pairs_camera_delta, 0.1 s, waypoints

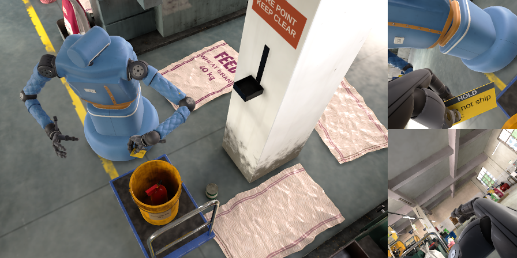R -668 87 1799, 96 23 -18, -28 51 -81, 96, tips 17 -13 122, 29 106 123, 6 107 125, -18 107 121. L -329 122 1858, -39 75 53, 56 65 -52, 0, tips 17 -39 123, 24 -50 125, 6 -50 124, -13 -48 121. Camera 2256, 2 -55 -83

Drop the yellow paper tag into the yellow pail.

R: position x=-1 y=+0 z=+0 rotation rx=+0.1 ry=+0.0 rz=+0.0 | L: position x=+33 y=+53 z=-39 rotation rx=+8.7 ry=-7.2 rz=-4.3 thumb thumb_x=+4 thumb_y=-27 thumb_z=-13 index index_x=-1 index_y=+15 index_z=-7 middle middle_x=+0 middle_y=+10 middle_z=-5 ring ring_x=+0 ring_y=+0 ring_z=+0
